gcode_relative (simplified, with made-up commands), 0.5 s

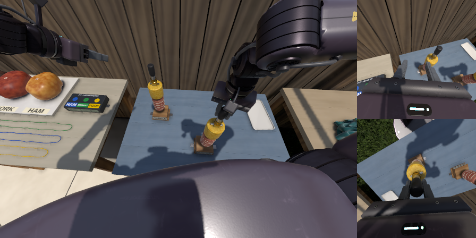R 324 -215 376, 0 0 -100, 57 82 0, 29. L 577 191 491, 60 -46 -65, -60 -80 0, 48. Base. Camera 121 -12 741, 50 -10 -86, -19 -98 0

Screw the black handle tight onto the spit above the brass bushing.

T1 G91 G1 X-0.4 Y0.4 Z-3.0 A0.0 B-0.5 C-52.9 S22.2
